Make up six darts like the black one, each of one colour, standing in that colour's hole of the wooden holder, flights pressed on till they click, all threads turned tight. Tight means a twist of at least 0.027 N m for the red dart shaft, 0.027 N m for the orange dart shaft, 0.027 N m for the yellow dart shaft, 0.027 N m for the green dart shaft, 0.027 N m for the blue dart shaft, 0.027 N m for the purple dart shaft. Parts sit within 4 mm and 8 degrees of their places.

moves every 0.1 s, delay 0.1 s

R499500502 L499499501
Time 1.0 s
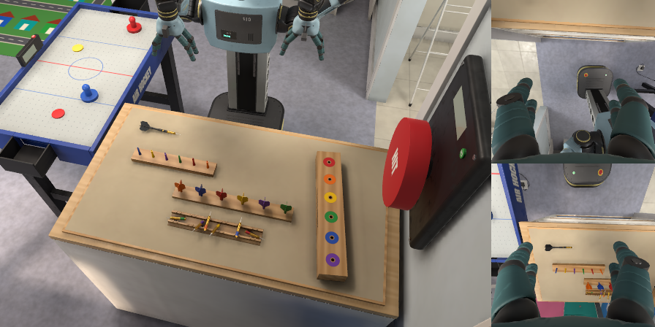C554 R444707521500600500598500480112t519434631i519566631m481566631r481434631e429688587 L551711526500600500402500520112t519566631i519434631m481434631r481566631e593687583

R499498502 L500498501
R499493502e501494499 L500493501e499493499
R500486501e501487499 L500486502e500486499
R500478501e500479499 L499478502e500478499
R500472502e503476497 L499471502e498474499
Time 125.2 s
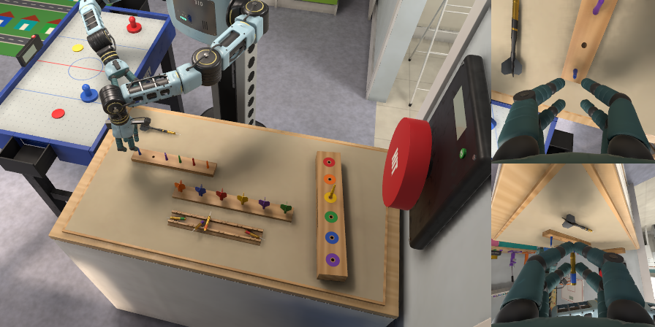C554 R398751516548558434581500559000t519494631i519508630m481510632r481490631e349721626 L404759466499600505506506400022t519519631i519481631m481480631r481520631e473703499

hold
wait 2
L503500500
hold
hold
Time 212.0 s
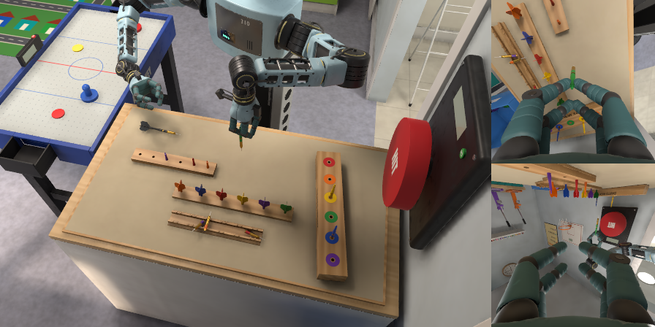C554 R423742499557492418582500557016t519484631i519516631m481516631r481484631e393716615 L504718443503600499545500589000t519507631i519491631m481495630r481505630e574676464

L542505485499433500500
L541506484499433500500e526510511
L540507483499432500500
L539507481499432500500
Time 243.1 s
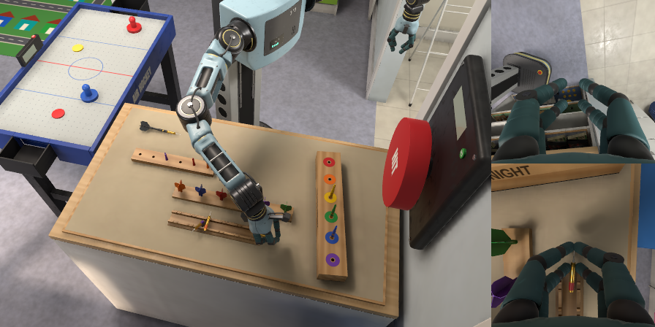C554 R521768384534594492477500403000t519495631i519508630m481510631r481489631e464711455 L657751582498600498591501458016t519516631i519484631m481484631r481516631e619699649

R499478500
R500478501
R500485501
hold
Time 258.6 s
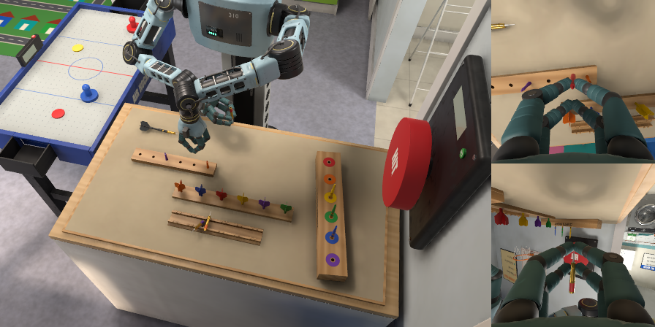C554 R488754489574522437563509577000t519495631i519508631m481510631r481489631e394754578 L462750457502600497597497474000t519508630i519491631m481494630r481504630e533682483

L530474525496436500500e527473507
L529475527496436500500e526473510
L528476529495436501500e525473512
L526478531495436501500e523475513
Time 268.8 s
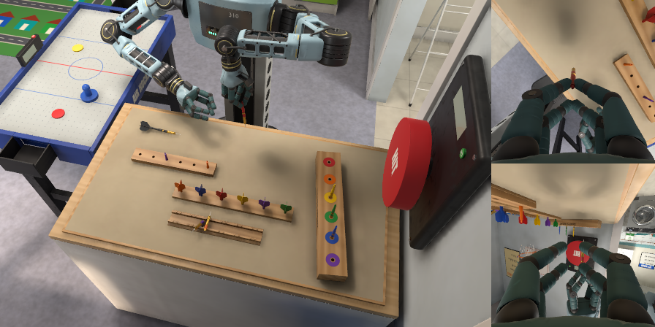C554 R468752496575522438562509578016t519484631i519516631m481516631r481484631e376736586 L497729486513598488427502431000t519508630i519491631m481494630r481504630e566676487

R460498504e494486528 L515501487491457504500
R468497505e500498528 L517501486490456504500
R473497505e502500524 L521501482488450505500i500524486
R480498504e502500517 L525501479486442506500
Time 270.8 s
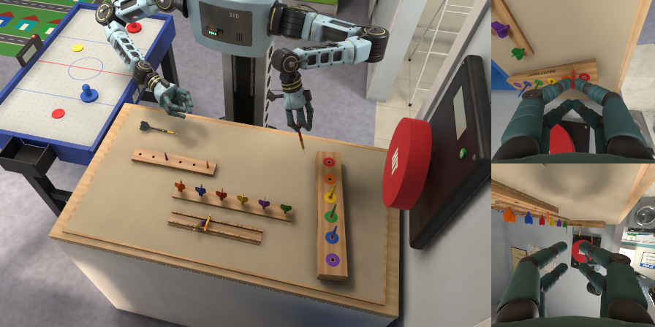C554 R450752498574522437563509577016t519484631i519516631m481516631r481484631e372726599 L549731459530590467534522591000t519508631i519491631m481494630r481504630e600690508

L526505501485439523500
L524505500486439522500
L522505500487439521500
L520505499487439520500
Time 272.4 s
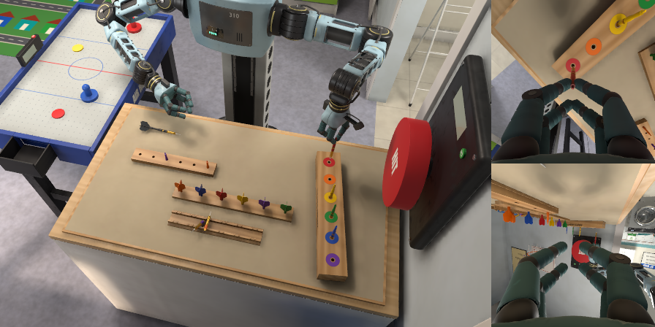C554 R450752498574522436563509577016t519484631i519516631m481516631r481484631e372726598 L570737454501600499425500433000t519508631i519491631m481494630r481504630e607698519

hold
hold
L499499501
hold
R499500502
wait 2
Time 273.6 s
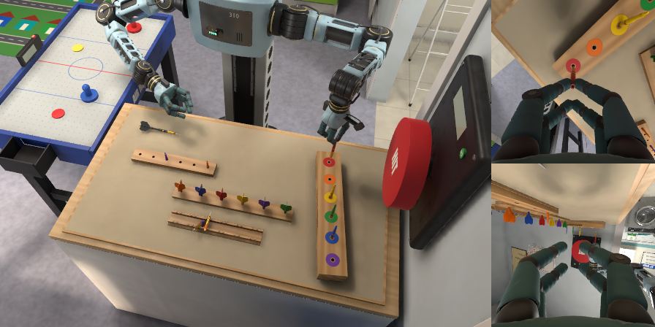C554 R450752498574522436563509577016t519484631i519516631m481516631r481484631e372726599 L570738454501600499426500433000t519508631i519491631m481494630r481504630e607698519

L499513502
L499514501
L499512501
L499509501
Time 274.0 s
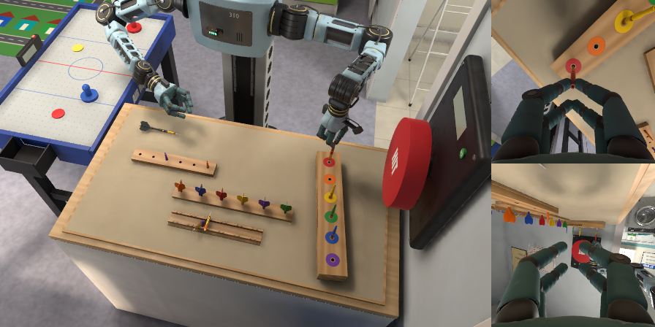C554 R450752498574522436563509577016t519484631i519516631m481516631r481484631e372726599 L570742454500600501426501433000t519508631i519491631m481494630r481504630e607698520

L500505501
hold
L500500501
hold
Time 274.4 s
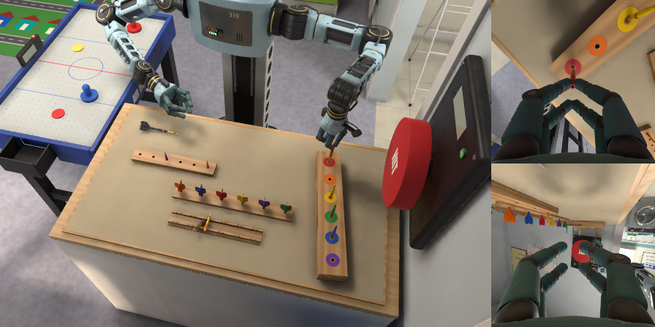C554 R449752498574522436563509577016t519484631i519516631m481516631r481484631e372726599 L570745454500600501426500433000t519508631i519491631m481494630r481504630e607699520

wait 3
L500500501500500499500
hold
L500502501
L499504502500500499500
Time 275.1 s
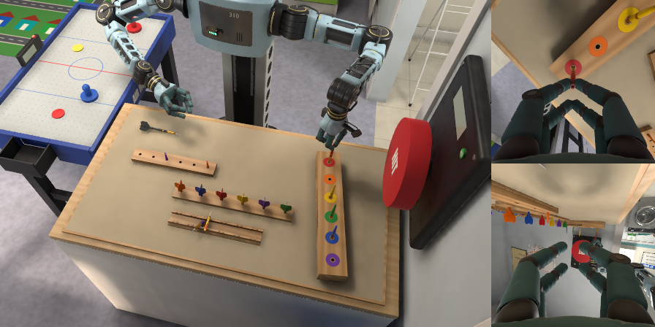C554 R450752498574522436563509577016t519484631i519516631m481516631r481484631e372726599 L570745454501600501426501433000t519508631i519491631m481494630r481504630e607699520

L499508502
L500511502
L500513501
L500512501
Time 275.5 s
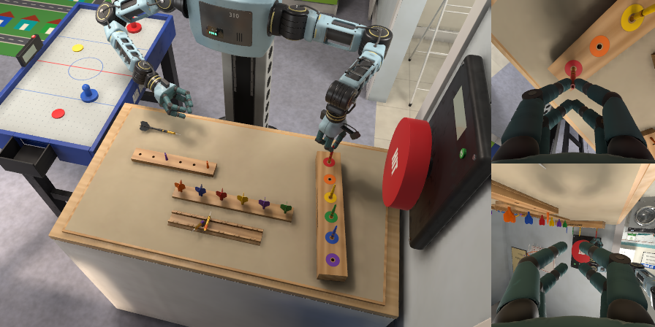C554 R449752498574522436563509577016t519484631i519516631m481516631r481484631e372726599 L570748455502600501426502433000t519508631i519491631m481494630r481504630e607699520

L500509501
L500506501
hold
L500502501
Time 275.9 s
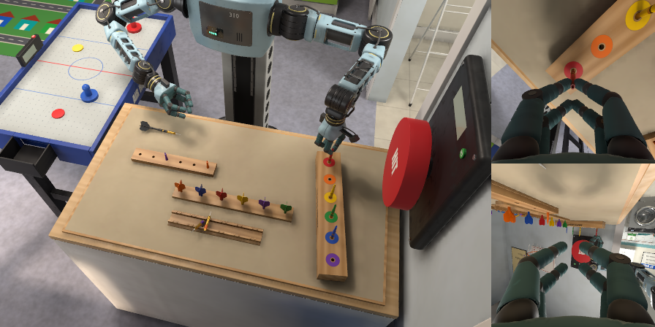C554 R449752498574522436563509577016t519484631i519516631m481516631r481484631e372726599 L570751454502600501426502433000t519508631i519491630m481494630r481504630e608699520

hold
hold
L502502502500511500500
L504502504500525500500
L507501505500544500500
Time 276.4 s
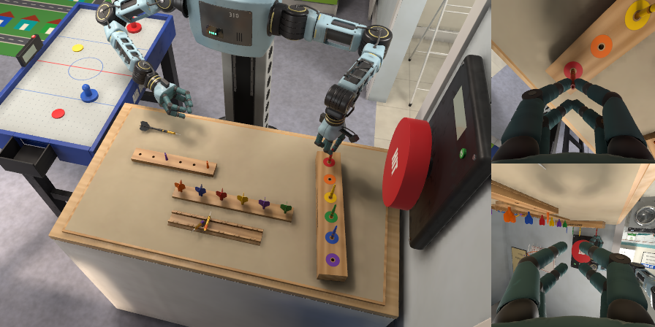C554 R449752498574522436563509577016t519484631i519516631m481516631r481484631e372726599 L570751454502600500424501435000t519508631i519492630m481494630r481504630e608699520

L509501505500560500500
L511502503501570500500
L512502502501573500500
L512502499501574500500
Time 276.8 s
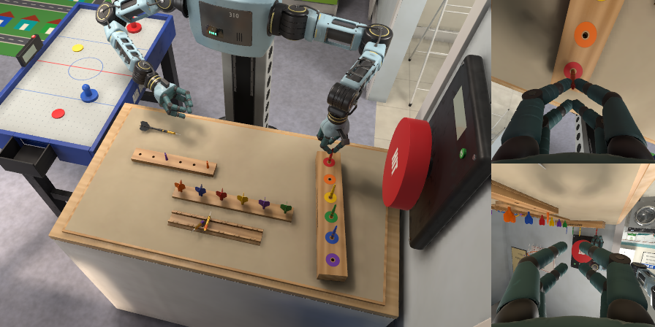C554 R449752498574522436563509577016t519484631i519516631m481516631r481484631e372726599 L572751456502600499400502490000t519508631i519492630m481494630r481504630e609700523

L512502497501574500500
L510502494501575500500
L509502492501575499500
L506501491500575499500
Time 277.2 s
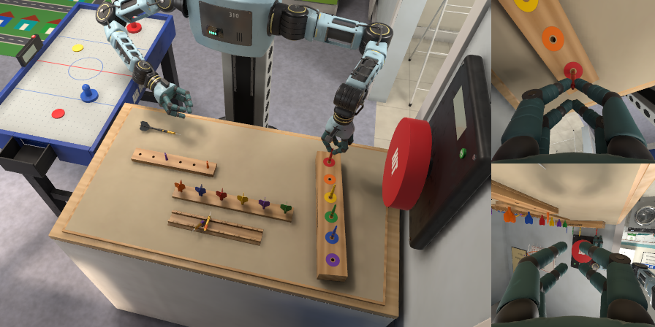C554 R449752498574522436563509577016t519484631i519516631m481516631r481484631e372726599 L576751454500600499428501570000t519508631i519492630m481494630r481504630e609699524

L504502490500575499500
L502502489500574500500
L500502489501574500500
L497502490501575499500
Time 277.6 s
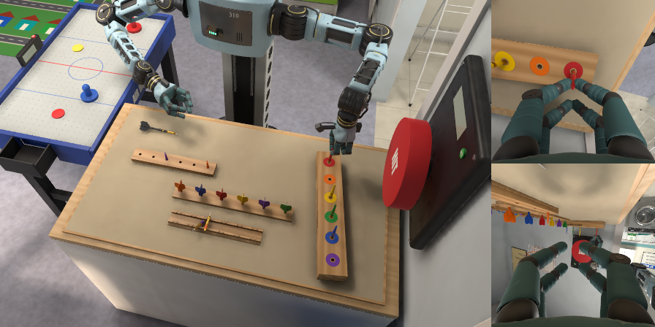C554 R449752498574522436563509577016t519484631i519516631m481516631r481484631e372726599 L577751451500600498508502600000t519508631i519492630m481494630r481504630e608699522

L494502491500575499500
L491502492500575499500
L490502494500574500500
L489502497500575500500
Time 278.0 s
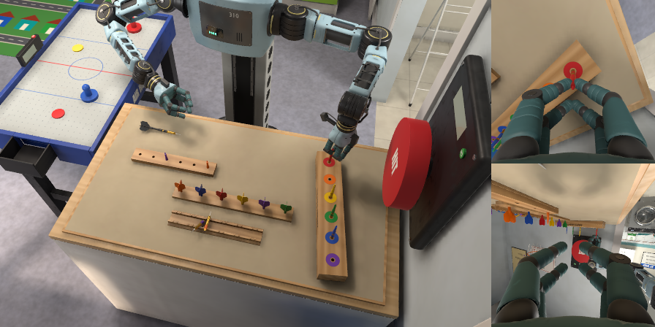C554 R449752498574522436563509577016t519484631i519516631m481516631r481484631e372726599 L576751447499600500581501558000t519508631i519492630m481494630r481504630e606698518

L489502499500575500500
L488502502500575500500
L488502504500574500500
L490502507500574500500
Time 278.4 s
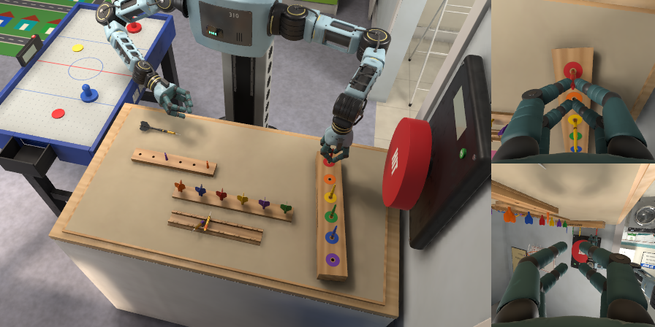C554 R449752498574522436563509577016t519484631i519516631m481516631r481484631e372726599 L572751446499600501597501474000t519508631i519492630m481494630r481504630e605698515

L491502509499575500500
L494502511500575500500
L496502512500575500500i500523487
L498502513500574500500
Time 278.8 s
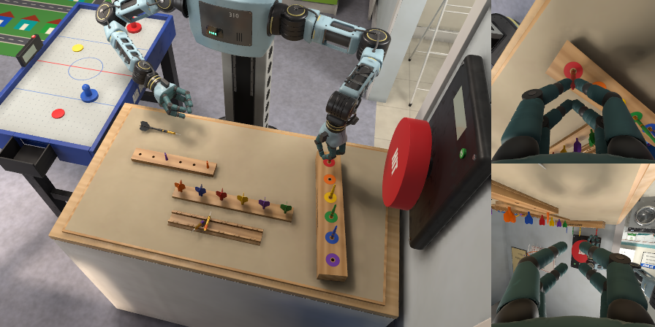C554 R449752498574522436563509577016t519484631i519516631m481516631r481484631e372726599 L569751449500600501542501409000t519508631i519492630m481494630r481504630e605699515

L500502512500570500500
L501502509500550500500
L501502505501527500500
hold
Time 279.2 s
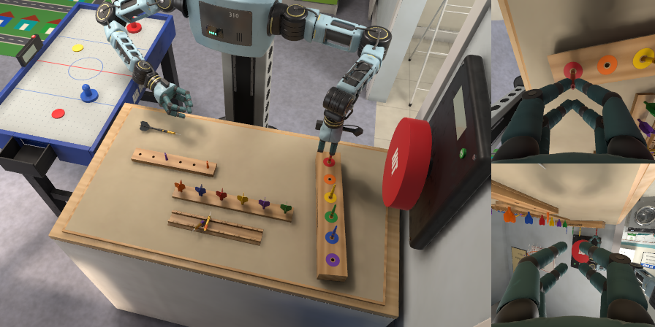C554 R449752498574522436563509577016t519484631i519516631m481516631r481484631e372726599 L568751452502600500465501406000t519508631i519492630m481494630r481504630e607698518

L500502502500503501500
L500502501500501501500
hold
L501502501
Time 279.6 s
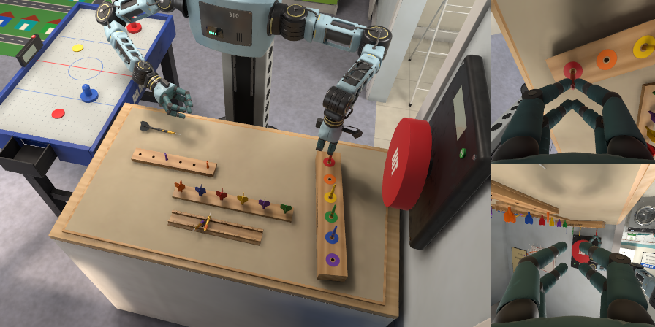C554 R449752498574522436563509577016t519484631i519516631m481516631r481484631e372726599 L568751453502600500457501410000t519508631i519492630m481494630r481504630e607698519

Lt500493497i500512495m500510495r500490495
Lt500501500i500499500m500499500r500499500
Lt500502500i500498500m500498500r500502500
Lt500504500i500496500m500496500r500504500
Lt500510500i500490500m500490500r500513500
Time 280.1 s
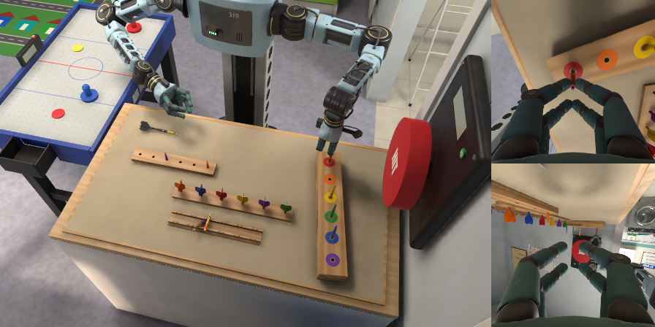C554 R449752498574522436563509577016t519484631i519516631m481516631r481484631e372726599 L569752453501600500457501410004t519509631i519490631m481491631r481505631e607698519

Lt500511500i500489500
Lt500507500i500494500m500492500r500510500
hold
Lr500503500
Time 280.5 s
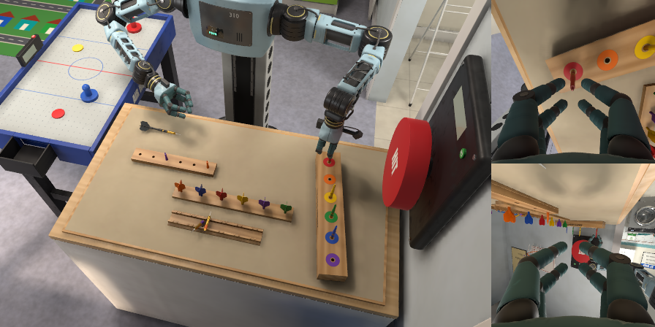C554 R449752498574522436563509577016t519484631i519516631m481516631r481484631e372726599 L569752453501600501457501410023t519520631i519480631m481483631r481517631e607698519

hold
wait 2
L499497501
L499493501
L499487501
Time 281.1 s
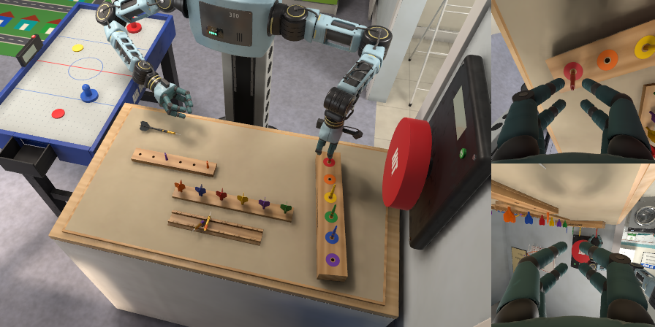C554 R449752498574522436563509577016t519484631i519516631m481516631r481484631e372726599 L569752453501600501457501410023t519520631i519480631m481481631r481519631e607698519

L500481502
L498480501
L493485501500499500500
L482492500500497500500
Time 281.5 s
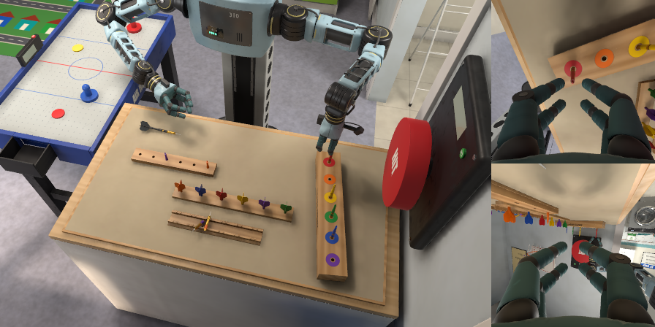C554 R449752498574522436563509577016t519484631i519516631m481516631r481484631e372726599 L568747453501600501457501410023t519520631i519480631m481481631r481519631e607698518

L467497500501495500500
L451502499501493500500
L437506499501492500500
L429509499500491500500
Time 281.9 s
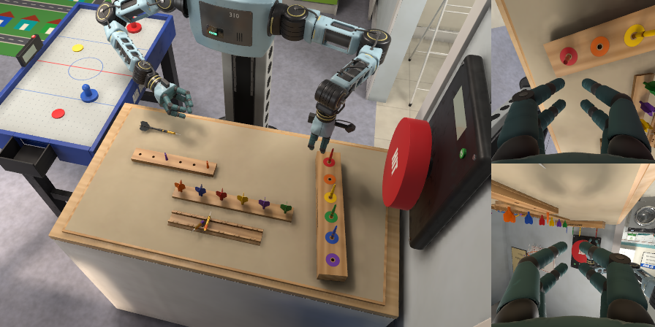C554 R450752498574522436563509577016t519484631i519516631m481516631r481484631e372726599 L559745453501600501462502408023t519520631i519480631m481481631r481520631e604698513

L426511499500490500500
L425511499500489501500e461505458
L425511499501489501500e456503459
L425511498501489501500
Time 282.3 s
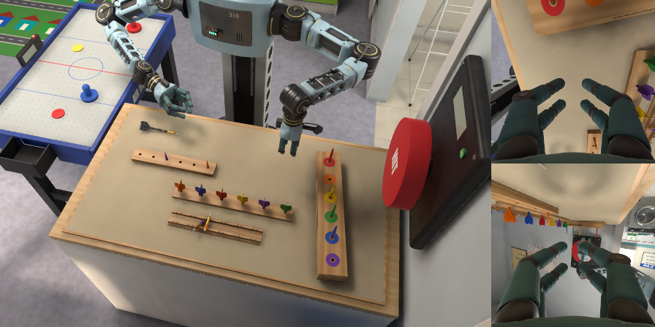C554 R449752498574522436563509577016t519484631i519516631m481516631r481484631e372726599 L534749452502600502473502404023t519520631i519480631m481481631r481520631e593700499

L425511498501490501500
L425511498500490501500
L426512499500490501500
L426512499500489501500
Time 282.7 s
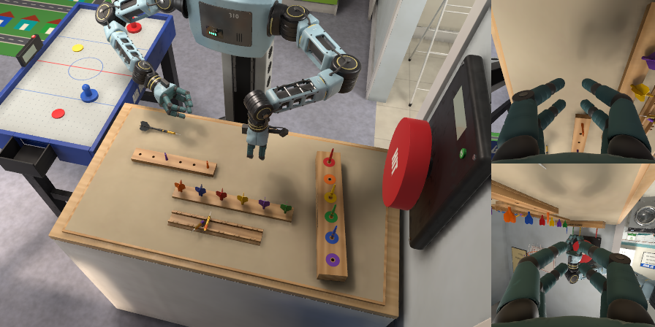C554 R449752498574522436563509577016t519484631i519516631m481516631r481484631e372726599 L509752451501600504485504401023t519520631i519480631m481481631r481520631e575702486

L426512498500489501500e434505483
L428511498500489501500e432503488
L432510498500490501500e434502494
L442509499500492501500
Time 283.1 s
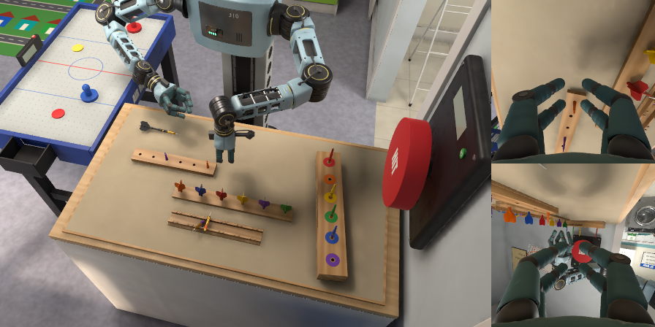C554 R449752498574522436563509577016t519484631i519516631m481516631r481484631e372726599 L483757451501600505497505400023t519520631i519481631m481481631r481520631e553704480

L456507499499494501500
L472504499499496500500
hold
hold
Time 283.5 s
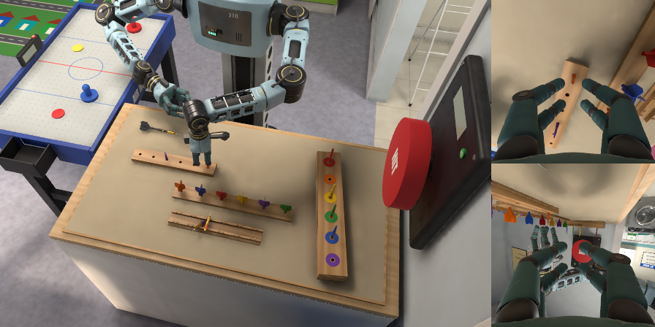C554 R449752498574522436563509577016t519484631i519516631m481516631r481484631e372726599 L466760451500600505506505400023t519520631i519481631m481481631r481520631e535705480

L501500500
hold
L501500501500500501500
hold
